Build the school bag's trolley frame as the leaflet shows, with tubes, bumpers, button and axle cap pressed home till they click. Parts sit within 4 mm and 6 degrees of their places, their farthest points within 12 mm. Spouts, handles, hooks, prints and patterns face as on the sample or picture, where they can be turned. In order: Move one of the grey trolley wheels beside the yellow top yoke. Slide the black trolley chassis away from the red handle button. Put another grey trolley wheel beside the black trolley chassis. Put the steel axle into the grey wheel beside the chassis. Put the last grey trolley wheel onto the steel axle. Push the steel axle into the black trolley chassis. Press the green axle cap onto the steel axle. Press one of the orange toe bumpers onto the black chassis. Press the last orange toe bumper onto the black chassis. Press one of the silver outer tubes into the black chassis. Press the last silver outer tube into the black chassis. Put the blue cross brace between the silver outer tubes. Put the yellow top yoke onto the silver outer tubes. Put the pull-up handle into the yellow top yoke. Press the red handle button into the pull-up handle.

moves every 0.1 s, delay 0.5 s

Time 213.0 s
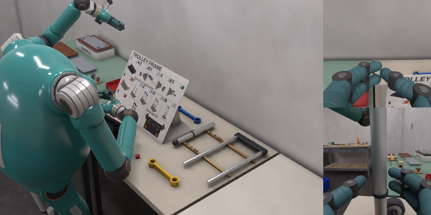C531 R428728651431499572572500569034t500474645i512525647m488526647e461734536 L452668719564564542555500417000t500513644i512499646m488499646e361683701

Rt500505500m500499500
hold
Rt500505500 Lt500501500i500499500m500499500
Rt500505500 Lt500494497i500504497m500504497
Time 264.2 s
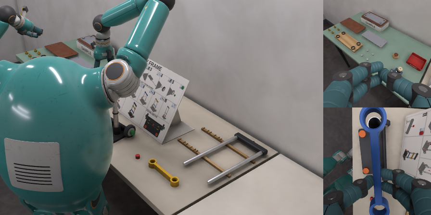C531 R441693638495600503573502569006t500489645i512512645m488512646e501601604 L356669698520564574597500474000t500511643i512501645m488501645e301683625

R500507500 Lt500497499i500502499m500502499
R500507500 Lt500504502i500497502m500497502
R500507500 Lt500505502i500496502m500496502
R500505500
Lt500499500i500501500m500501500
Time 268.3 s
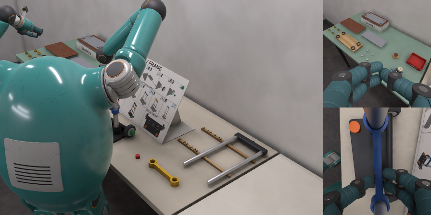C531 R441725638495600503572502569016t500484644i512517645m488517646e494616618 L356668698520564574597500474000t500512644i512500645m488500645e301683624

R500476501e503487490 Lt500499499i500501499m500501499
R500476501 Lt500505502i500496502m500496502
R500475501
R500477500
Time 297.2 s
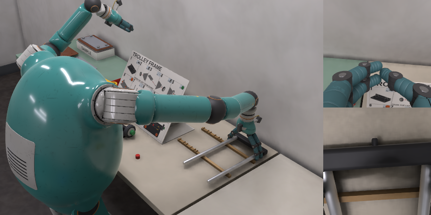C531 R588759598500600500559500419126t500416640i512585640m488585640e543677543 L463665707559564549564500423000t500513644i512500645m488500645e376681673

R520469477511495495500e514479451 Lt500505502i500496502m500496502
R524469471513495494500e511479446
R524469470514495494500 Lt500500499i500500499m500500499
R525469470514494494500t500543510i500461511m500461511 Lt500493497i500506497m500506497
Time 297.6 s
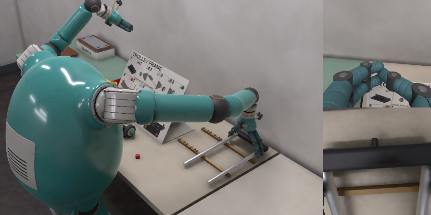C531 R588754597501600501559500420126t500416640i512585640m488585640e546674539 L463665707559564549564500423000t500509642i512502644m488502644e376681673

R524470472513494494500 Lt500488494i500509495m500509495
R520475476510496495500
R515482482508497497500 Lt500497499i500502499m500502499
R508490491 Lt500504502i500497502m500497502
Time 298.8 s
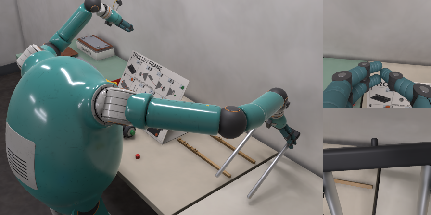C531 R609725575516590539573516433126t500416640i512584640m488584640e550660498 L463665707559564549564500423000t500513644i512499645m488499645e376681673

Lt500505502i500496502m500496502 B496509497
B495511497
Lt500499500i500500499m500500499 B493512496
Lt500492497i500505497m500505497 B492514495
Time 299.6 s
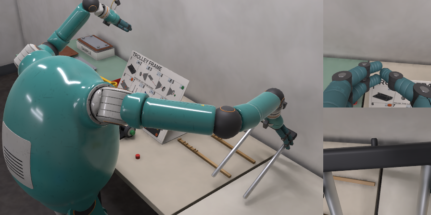C531 R605725575516591539572516433126t500416640i512584640m488584640e546660498 L460665708559564548564500423000t500513644i512499645m488499645e373681674

Lt500505502i500496502m500496502 B487525492
B486527491
Lt500500499i500501500m500501500 B485529491
Lt500492497i500506497m500506497 B484530491
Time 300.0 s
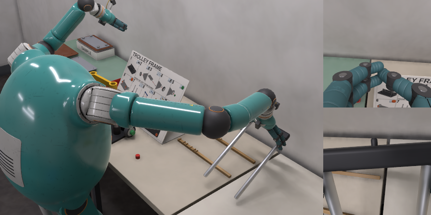C531 R598725574517591539571517431126t500415640i512584640m488584640e537660498 L455665709560564548562500422000t500509643i512502644m488502644e367681677

Lt500487494i500509495m500509495 B484531490
B483533490
Lt500497499i500502499m500502499 B482534490
Rt500541510i500460510m500461510 Lt500505502i500497502m500497502 B482535489
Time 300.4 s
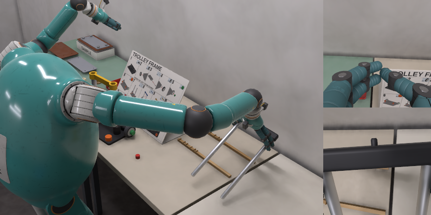C531 R586725573518591539569517430126t500415640i512584640m488584640e524660499 L447665712561564546560500420000t500513644i512499645m488499645e359681682

B481537488
B481538488
Lt500499500i500500499m500500499 B481538489
Lt500493497i500505497m500505497 B480538488
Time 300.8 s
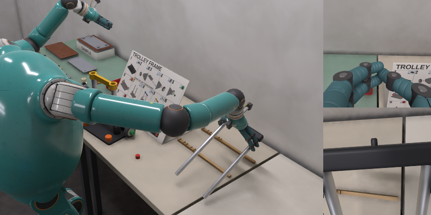C531 R572725573519591538567517428126t500415640i512584640m488584640e507660501 L437665716562564544558500419000t500509642i512502644m488502644e348681689

Lt500488494i500509495m500509495 B480539488
Ri500463510m500463510 Lt500490495 B480540488
Lt500497499i500502499m500502499 B479540488
Lt500504502i500497502m500497502 B479540488
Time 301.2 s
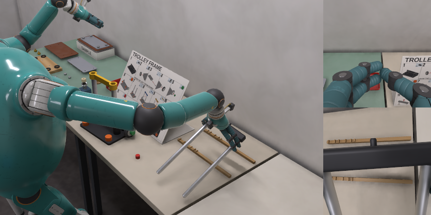C531 R555725573520591537565516425126t500414639i512583641m488583641e488660503 L425665721564564542555500417000t500513644i512500646m488500646e335681697

Lt500505502i500496502m500496502 B480540487
B480539487
Lt500500499i500500499m500500499 B480539488
Lt500492497i500505497m500505497 B480539488
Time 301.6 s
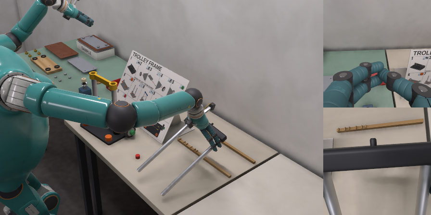C531 R537725574521591537562517423126t500414639i512583641m488583641e468660507 L413665726565564540552500415000t500509642i512502644m488502644e322681706

Lt500488494i500509495m500509495 B480538488
B481537489
Lt500497499i500502499m500502499 B481536489
Lt500505502i500497502m500497502 B482535489
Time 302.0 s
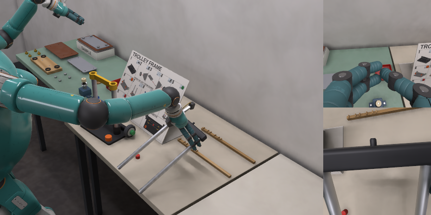C531 R519725576523591536559516421126t500414639i512583641m488583641e447660511 L400665733567564537549500413000t500513644i512499645m488499645e309681715

B482535489
B483533490
Lt500499500i500501500m500501500 B484531491
Lt500493497i500505497m500505497 B485530491
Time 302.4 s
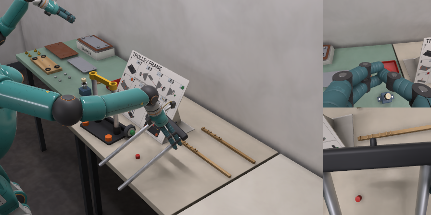C531 R501725578524590535556516419126t500414639i512583641m488583641e428660516 L389665739568564535545500411000t500509642i512502644m488502644e297681725

Lt500488495i500509495m500509495 B485529491
B486526491
Lt500497499i500502499m500502499 B487525492
Lt500504502i500497502m500497502 B488523493
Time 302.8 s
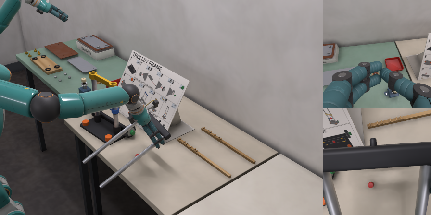C531 R486725580525591534553516417126t500414639i512583641m488583641e410660521 L378665745569564532542500409000t500513644i512500645m488500645e286681734

Lt500505502 B489521494
Li500497501m500497501 B490519494
Lt500500499i500500499m500500499 B491516495
Rt500543512m500464510 Lt500493497i500505497m500505497 B493514496
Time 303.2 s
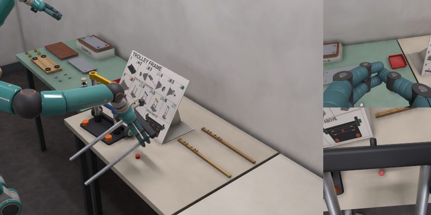C531 R473725583526591533551516415126t500414639i512583641m488583641e395660525 L370665751570564530540500408000t500509642i512502644m488502644e278681742

Lt500488495i500509496m500509496 B494512496
B495510497
Lt500497499i500502499m500502499 B496508498
Lt500504502i500497502m500497502 B497506498
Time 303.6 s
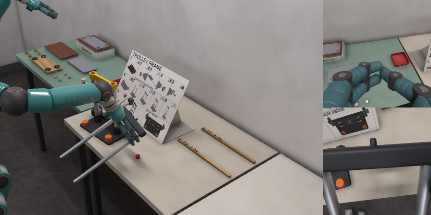C531 R463725585527591533549516414126t500414639i512583641m488583641e385660529 L364665755571564529538500408000t500513644i512500645m488500645e271681748

Lt500505502i500496502m500496502
Li500497501m500497501
Lt500501500i500499500m500499500
Lt500494497i500505497m500505497
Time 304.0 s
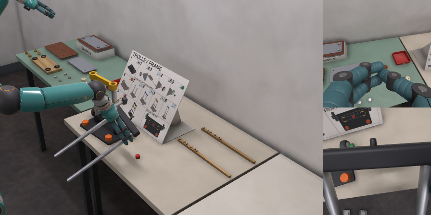C531 R458725586527591532548516414126t500414639i512583641m488583641e379660531 L361665757571564528537500407000t500509643i512502644m488502644e268681752

Lt500488494i500509495m500509495
Lt500489495
Lt500493497i500506498m500506498
Lt500500501i500501500m500501500
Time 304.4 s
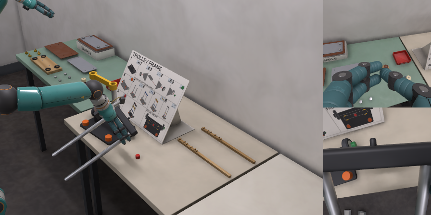C531 R456725587528591532548516414126t500414639i512582641m488583641e377660532 L360665758571564528537500407000t500513644i512499646m488499646e267681753

Lt500505502i500496502m500496502
hold
Li500497501m500497501
R504496501501500499500 Lt500497499i500502499m500502499
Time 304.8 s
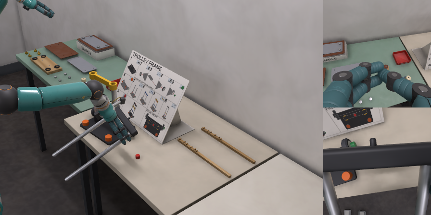C531 R456725587527591532548516414126t500414639i512582641m488583641e377660532 L360665758571564528537500407000t500509642i512502644m488502644e267681753

R513490503503499495500t500544512m500465510 Lt500491496i500507497m500507497
R523482505506499490500 Lt500488494i500509495m500509495
R531477506508498487500 Lt500492496i500507497m500507497
R533474507508498485500 Lt500499500i500501500m500501500
R530473508508498484500 Lt500505502i500496502m500496502
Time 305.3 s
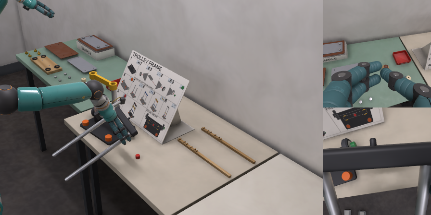C531 R457725587528590533548516414126t500414639i512582641m488583641e377660532 L360665758571564528537500407000t500514644i512499645m488499645e267681753

R523472509509498484500
R512471509510498484500
R502471510510498484500 Lt500498499i500502499m500502499
R491470510509498484500 Lt500491496i500507496m500507496
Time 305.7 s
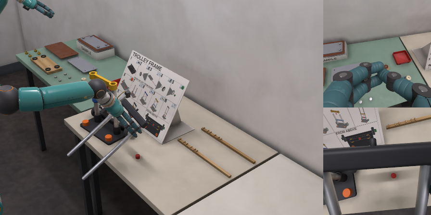C531 R468716589541581542553517417126t500414639i512582641m488583641e378661533 L360665758571564528537500407000t500509642i512502644m488502644e267681753

R482470511509498484500e483488473 Lt500488495i500509495m500509495
R475469511509498484500
R473471512508498485500 Lt500496499i500503499m500503499
R477473513507498488500 Lt500503501i500498501m500498501
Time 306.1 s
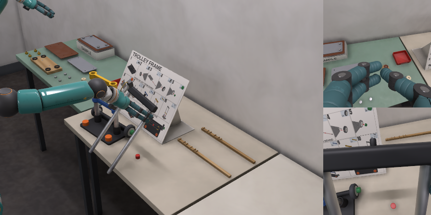C531 R477704594557562553559514420126t500414639i512582641m488583641e377663532 L360665758571564528537500407000t500514644i512499645m488499645e267681753

R480477513506498491500 Lt500505502i500497502m500497502
R482478513506499493500
R481471517505499492500t500545512i500464510m500466510
R479463522505499491500 Lt500497499i500503499m500503499
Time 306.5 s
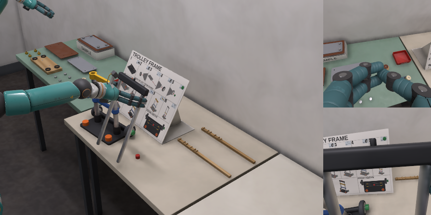C531 R469690598568540561564509423126t500414639i512582641m488583641e370658521 L360665758571564528537500407000t500509642i512502644m488502644e267681753

R480458526504500493500 Lt500490496i500507496m500507496
R482458528503500495500 Lt500488494i500509495m500509495
R483458530503499495500 Lt500492497i500506497m500506497
R483460531503499496500 Lt500501500i500500501m500500501
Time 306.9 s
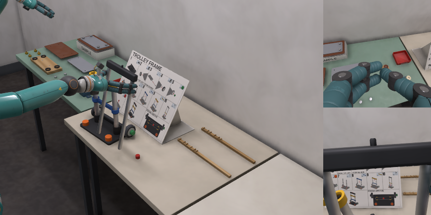C531 R460679605571524566567507426126t500414639i512582641m488583641e365659516 L360665758571564528537500407000t500513644i512499645m488499645e267681753

R483459531502499496500 Lt500505502i500496502m500496502
R483459530502499496500e516496522 Li500497501m500497501
R482460530502499496500e517494524
R482460531502499496500e518493527 Lt500497499i500502499m500502499
